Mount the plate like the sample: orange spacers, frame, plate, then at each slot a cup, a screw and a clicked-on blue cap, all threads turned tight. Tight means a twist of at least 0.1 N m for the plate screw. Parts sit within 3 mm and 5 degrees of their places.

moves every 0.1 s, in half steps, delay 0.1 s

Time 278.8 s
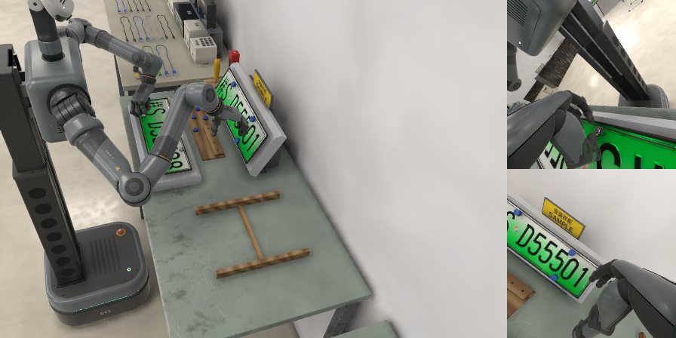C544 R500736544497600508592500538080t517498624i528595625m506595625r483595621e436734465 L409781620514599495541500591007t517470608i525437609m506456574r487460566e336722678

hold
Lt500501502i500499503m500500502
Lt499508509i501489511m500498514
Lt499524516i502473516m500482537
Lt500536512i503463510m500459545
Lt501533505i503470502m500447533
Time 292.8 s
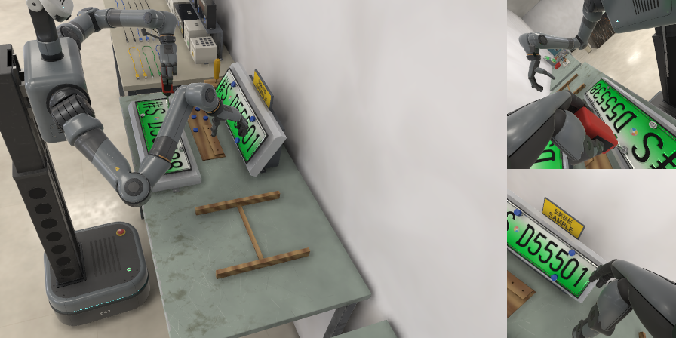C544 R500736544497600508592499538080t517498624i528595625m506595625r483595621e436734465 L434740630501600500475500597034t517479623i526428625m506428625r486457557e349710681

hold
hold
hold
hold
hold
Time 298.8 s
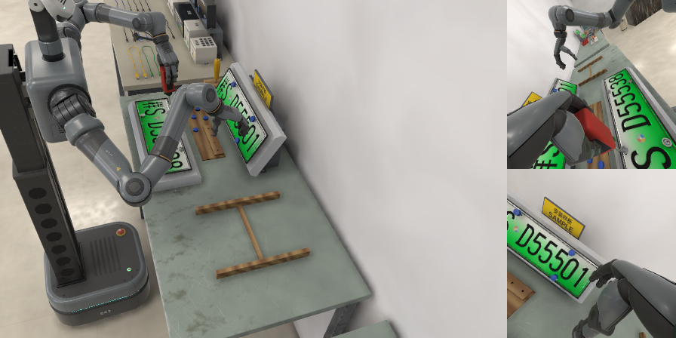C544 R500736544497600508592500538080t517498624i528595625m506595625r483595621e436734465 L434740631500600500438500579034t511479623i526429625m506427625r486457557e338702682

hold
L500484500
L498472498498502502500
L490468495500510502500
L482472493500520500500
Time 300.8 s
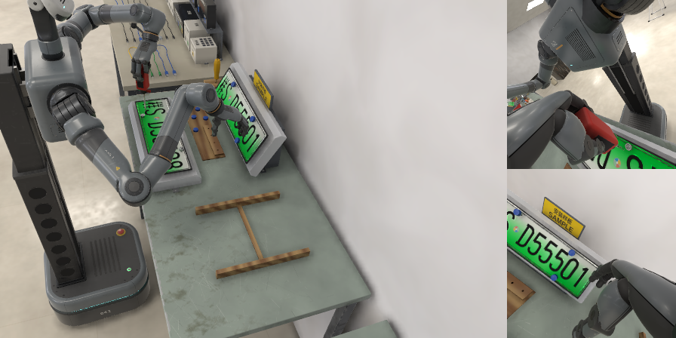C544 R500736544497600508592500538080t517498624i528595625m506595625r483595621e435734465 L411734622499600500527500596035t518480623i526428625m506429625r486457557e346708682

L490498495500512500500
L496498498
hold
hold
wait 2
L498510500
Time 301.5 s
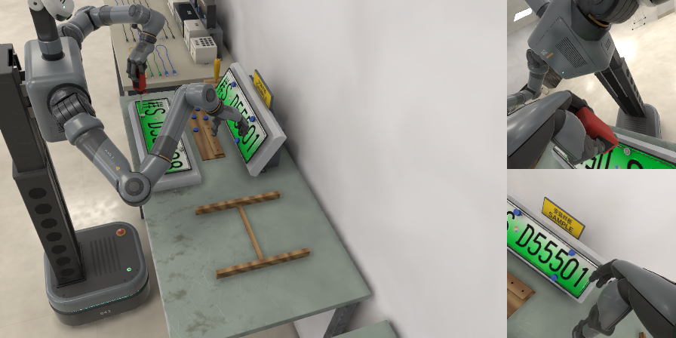C544 R500736544497600508592500538080t517498624i528595625m506595625r483595621e435734465 L408734621500600500540500592035t518480623i526428625m506429625r486457557e347709682

L498522502500500502500
L498524502
L500518500
L500512500
L500508500
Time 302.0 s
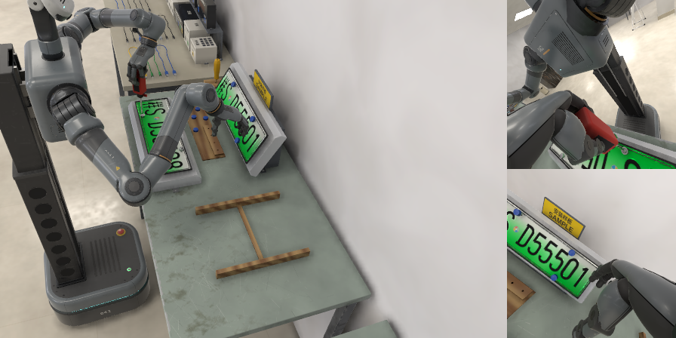C544 R500736544497600508592500538080t517498624i528595625m506595625r483595621e435734465 L408739622498600500540501592035t518480623i526428625m506429625r486457557e346711681

L500508500
L498510500t507447473i498529490m500527488
L498514500
L500516500
hold
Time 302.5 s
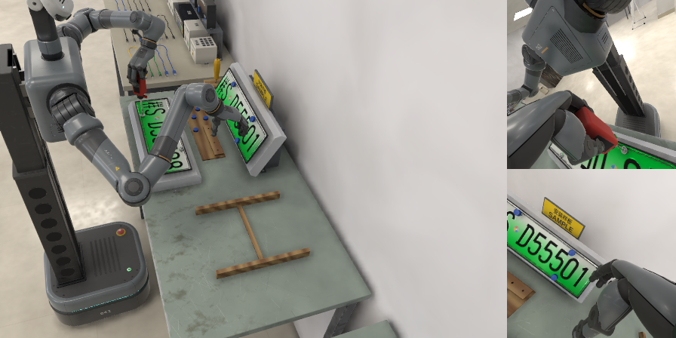C544 R500736544497600508592499538080t517498624i528595625m506595625r483595621e435734465 L408740621499600500540500592034t517480623i526428625m506429625r486457557e345712681

hold
hold
hold
L500516502
hold
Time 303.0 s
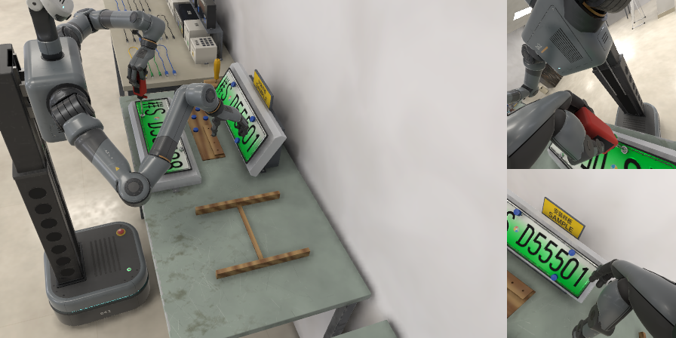C544 R500736544497600508592499538080t517498624i528595625m506595625r483595621e435734465 L408740621499600500539500592034t517480623i526428625m506429625r486457557e346712681

hold
L500516502
hold
L498516502
hold
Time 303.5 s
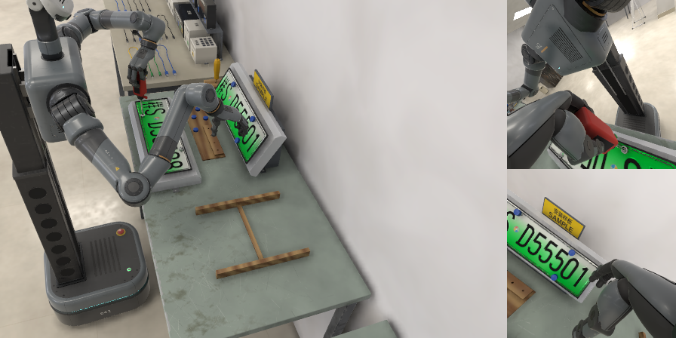C544 R500736544497600508592499538080t517498624i528595625m506595625r483595621e435734465 L408740621499600500539500592034t517480623i526428625m506429625r486457557e346712681

L500516502
L500516502
L500516502
L500516502
L500516502
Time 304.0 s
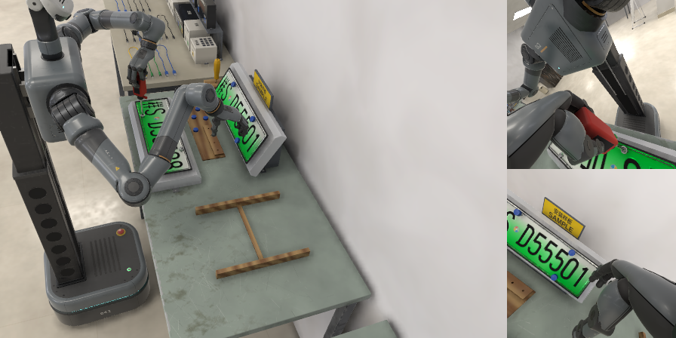C544 R500736544497600508592499538080t517498624i528595625m506595625r483595621e435734465 L408741621499600500539500592034t517480623i526428625m506429625r486457557e345712681

hold
L500518502
hold
hold
hold
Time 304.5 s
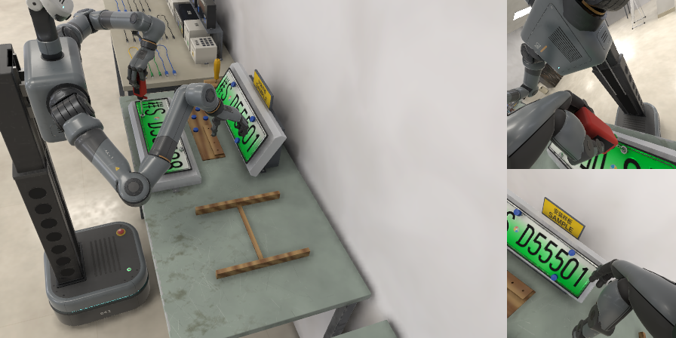C544 R500736544497600508592499538080t517498624i528595625m506595625r483595621e435734465 L408741621499600500539500592034t517480623i526428625m506429625r486457557e345712681

hold
L500516502
hold
hold
hold
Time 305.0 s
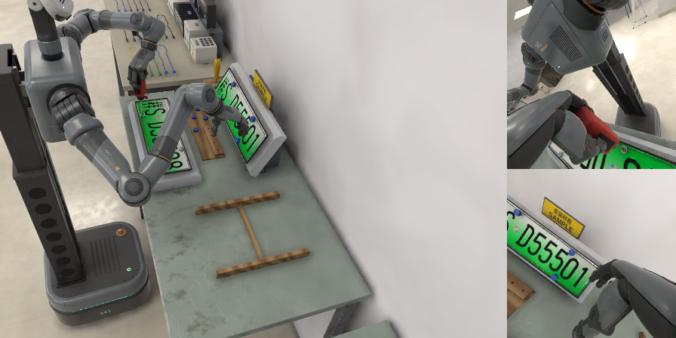C544 R500736544497600508592500538080t517498624i528595625m506595625r483595621e435734465 L408741621499600500539500592034t522480623i526428625m506431624r486457557e345712681

hold
L496510502500502502500
L496506502500498502500
L498502502498496500500e490490501
L498500502498494500500
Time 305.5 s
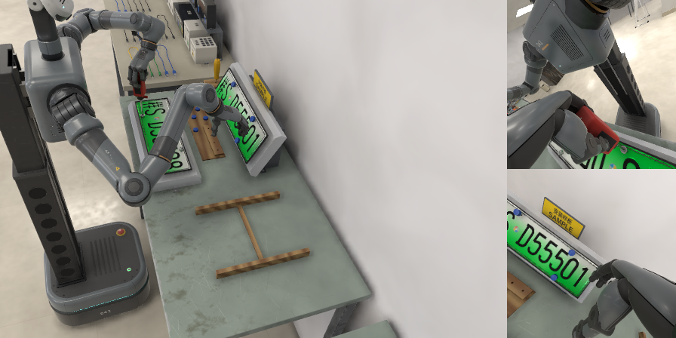C544 R500736544497600508592500538080t517498624i528595625m506595625r483595621e435734465 L408741621499600501537500593034t526481624i526428625m506433624r486457557e345712681

L498498500500492500500
L500496500500492500500
L500494500500492500500
L500494500500490500500
L498494498500490500500t503447473m500525487
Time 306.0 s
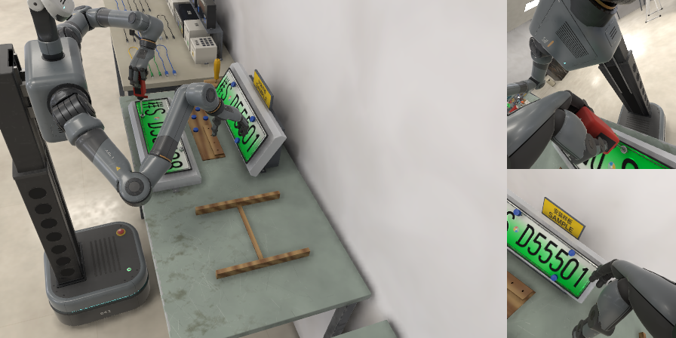C544 R500736544497600508592500538080t517498624i528595625m506595625r483595621e436734465 L408741622499600500528500596034t523480624i526428625m506431624r486457557e341709681

L498492498500490500500
L498492500500488500500
L500496500500488500500
L500498500500488502500t505447473m500526487
L500498500500488500500
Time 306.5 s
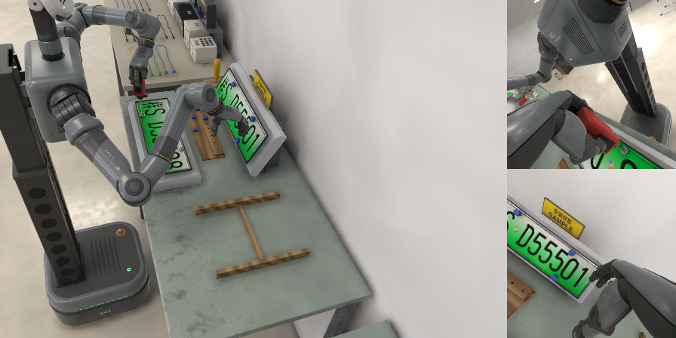C544 R500736544497600508592500538080t517498624i528595625m506595625r483595621e436734465 L408740621499600500519500598034t522480624i526428625m506430625r486457557e338707681

L500498500500490500500
L498498500500492500500
Lt506447472
hold
hold
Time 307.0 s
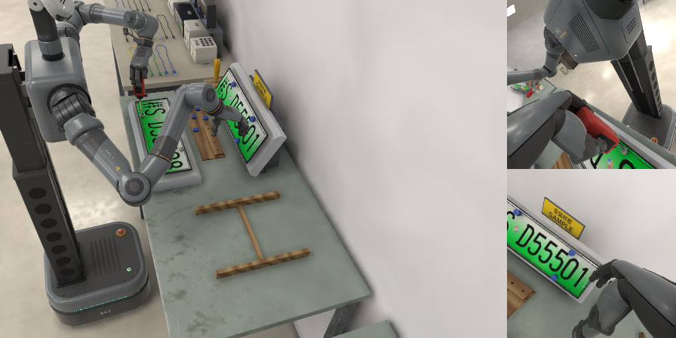C544 R500736544497600508592500538080t517498624i528595625m506595625r483595621e436734465 L408740621499600500510500600034t523480624i526428625m506431625r486457557e335705681

L502484500
L502470496
L508466474500504500500
L515472449500508500500
L527482423500510500500
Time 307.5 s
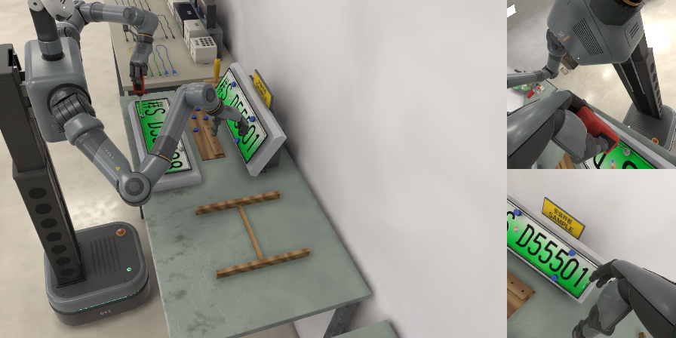C544 R500736544497600508592500538080t517498624i528595625m506595625r483595621e436734465 L408735620499600500511500599034t524480623i526428625m506431624r486457557e338705682

L534492408500514500500
L536498402500516500500
L534498400500514500500
L532498400498514500500e615516461
L532498400498516498500e609508454
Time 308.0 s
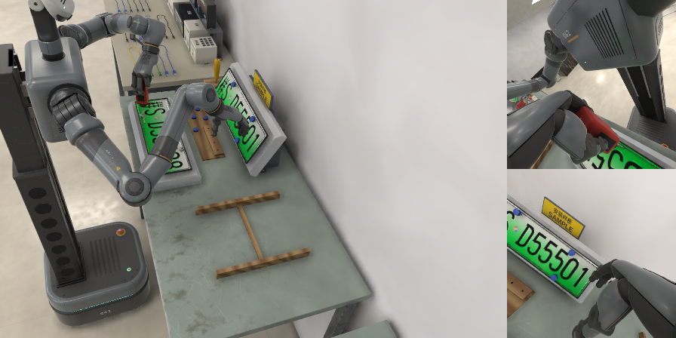C544 R500736544497600508592500538080t517498624i528595625m506595625r483595621e436734465 L417733596498600501523500597034t524480623i526428625m506431624r486457557e368714678

L534500400498516498500e603504446
L534498402498514498500t505447472
L531498414498512498500
L526498427500510500500
L517498449500506500500
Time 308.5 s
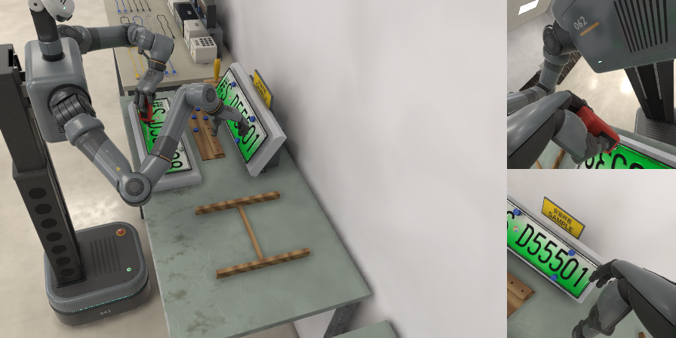C544 R500736544497600508592500538080t517498624i528595625m506595625r483595621e436734465 L426734570498600501536500593033t527480623i526427625m506432624r486457557e395714662

L510498471498504498500
L505498488
L500498498
hold
hold
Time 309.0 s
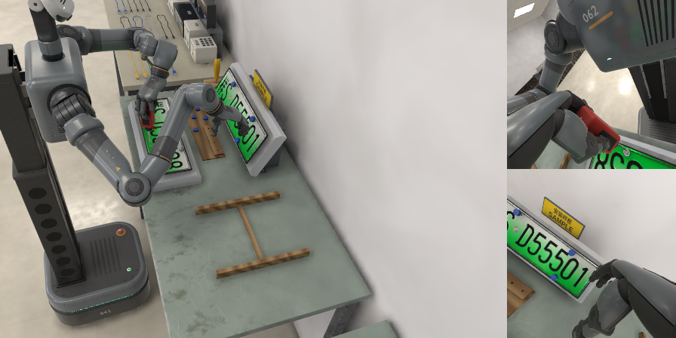C544 R500736544497600508592500538080t517498624i528595625m506595625r483595621e436734465 L428734562499600500540500592033t528480623i526427625m506433624r486457557e401714656

Lt500447473i497530489
hold
hold
L504510498
L508522498
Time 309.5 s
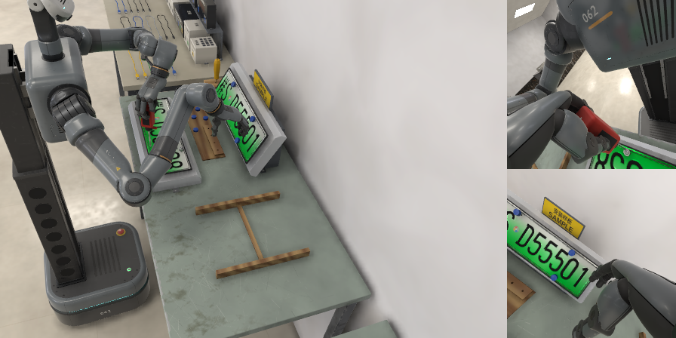C544 R500736544497600508592500538080t517498624i528595625m506595625r483595621e436734465 L429734562499600500540500592033t528480623i526428625m506433624r486457557e401714656

L508522498
L504516498
L500512500
L500508500
L500508500
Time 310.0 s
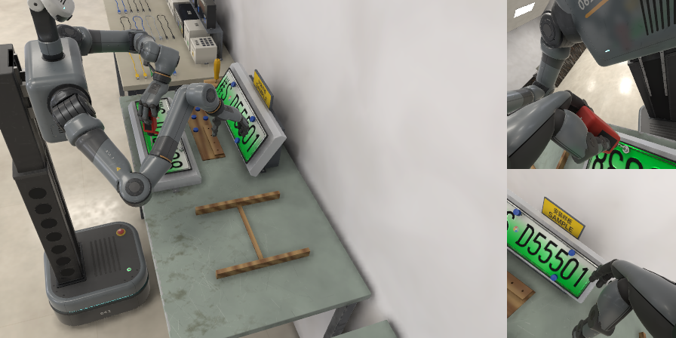C544 R500736544497600508592500538080t517498624i528595625m506595625r483595621e436734465 L430739562499600500540500592033t528480623i526428625m506433624r486457557e401717656

L498508500
L498510500
L500514500t499447473
hold
hold
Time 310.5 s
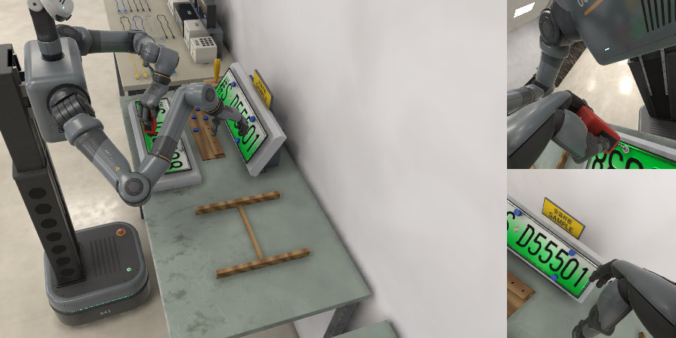C544 R500736544497600508592499538080t517498624i528595625m506595625r483595621e436734465 L430740561499600500539500592033t527480623i526428625m506433624r486457557e400717655

hold
hold
hold
L500514502
hold
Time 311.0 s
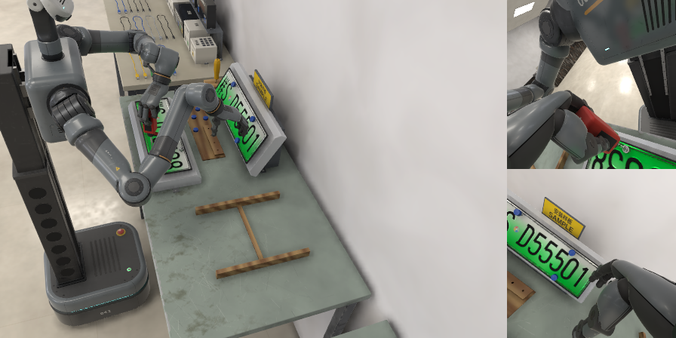C544 R500736544497600508592500538080t517498624i528595625m506595625r483595621e436734465 L430740561499600500539500592033t527480623i526428625m506433624r486457557e400717655

hold
L500514502
hold
L500514502
hold
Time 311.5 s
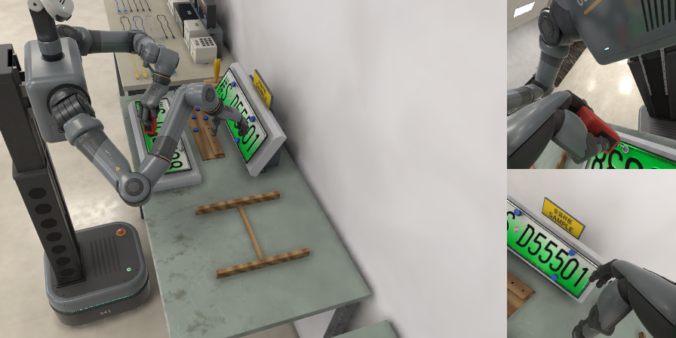C544 R500736544497600508592500538080t517498624i528595625m506595625r483595621e436734465 L430740562499600500539500592033t527480623i526428625m506433624r486457557e400717656

L500514502
hold
L500514500
hold
L500514502
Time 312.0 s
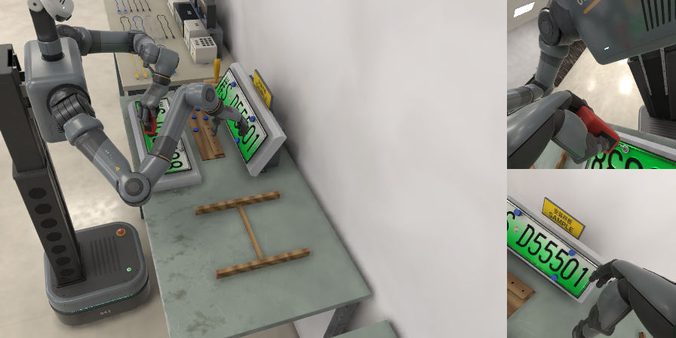C544 R500736544497600508592499538080t517498624i528595625m506595625r483595621e436734465 L430741561499600500539500592033t527480623i526428625m506433624r486457557e400717656

hold
L500516502
hold
hold
hold
